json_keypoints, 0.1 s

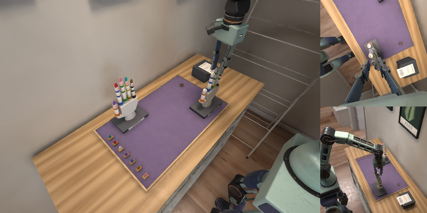R 451 -161 263, 0 0 -100, 98 -21 0, 28. Base. Camera 219 416 658, 47 -47 -75, -71 -71 0
{"arm": {"points": [451.8, -161.8, 382.7, 427.7, -156.2, 262.8, 475.0, -166.3, 262.6]}, "base": [0.0, 0.0, 0.000]}

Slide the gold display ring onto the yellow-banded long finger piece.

{"arm": {"points": [451.8, -161.8, 383.7, 427.9, -156.2, 263.8, 475.1, -166.3, 263.6]}, "base": [-0.1, 0.0, 0.000]}
